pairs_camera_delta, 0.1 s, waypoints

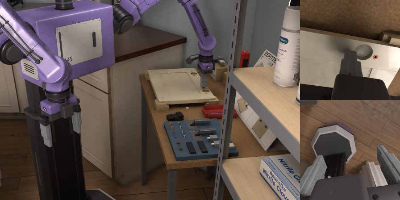R -262 105 1071, -1 90 44, -67 32 -66, 94. L 265 -78 1758, -1 90 44, 14 44 -89, 0. Base. Camera 1548, 1 -90 -44

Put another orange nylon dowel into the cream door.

R: position x=-1 y=+0 z=+0 rotation rx=+0.0 ry=-0.4 rz=-0.3 | L: position x=+0 y=+9 z=+4 rotation rx=+0.3 ry=+0.0 rz=-0.2 | base forward=+0 left=+0 turn_left=+0.0
